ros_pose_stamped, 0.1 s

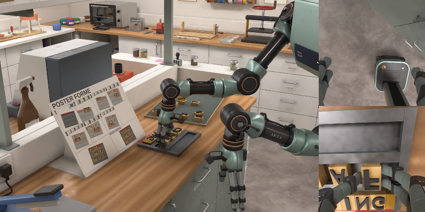R 600 -244 31, 7 -8 -99, 61 79 -2, 25, tips 0 -22 145, 12 21 146, -12 20 147. L 497 282 107, 0 0 -100, 0 -100 0, 126, tips 0 75 145, 12 -74 147, -12 -74 147. Base. Camera 865 1232 760, -15 -92 -36, -99 16 0
right_pose: {position: {x: 0.6001, y: -0.2440, z: 0.0313}, orientation: {x: 0.321, y: 0.945, z: -0.027, w: 0.046}}
right_gripper: {position: 0.0254}
right_thumb: {thumb_x: 0.0000, thumb_y: -0.0219, thumb_z: 0.1454}
right_index: {index_x: 0.0115, index_y: 0.0209, index_z: 0.1463}
right_middle: {middle_x: -0.0115, middle_y: 0.0202, middle_z: 0.1466}
left_pose: {position: {x: 0.4970, y: 0.2818, z: 0.1068}, orientation: {x: 1.000, y: 0.000, z: -0.001, w: 0.000}}
left_gripper: {position: 0.1261}
left_thumb: {thumb_x: 0.0000, thumb_y: 0.0751, thumb_z: 0.1454}
left_index: {index_x: 0.0115, index_y: -0.0741, index_z: 0.1465}
left_middle: {middle_x: -0.0115, middle_y: -0.0741, middle_z: 0.1465}
base: {forward: 0.0000, left: 0.0000, turn_left: 0.000}

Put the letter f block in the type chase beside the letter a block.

right_pose: {position: {x: 0.6014, y: -0.2442, z: 0.0272}, orientation: {x: 0.322, y: 0.947, z: -0.012, w: 0.007}}
right_gripper: {position: 0.0107}
right_thumb: {thumb_x: 0.0000, thumb_y: -0.0116, thumb_z: 0.1420}
right_index: {index_x: 0.0115, index_y: 0.0142, index_z: 0.1439}
right_middle: {middle_x: -0.0115, middle_y: 0.0115, middle_z: 0.1439}
left_pose: {position: {x: 0.4971, y: 0.2818, z: 0.1067}, orientation: {x: 1.000, y: 0.000, z: -0.001, w: 0.000}}
base: {forward: 0.0000, left: -0.0001, turn_left: 0.000}
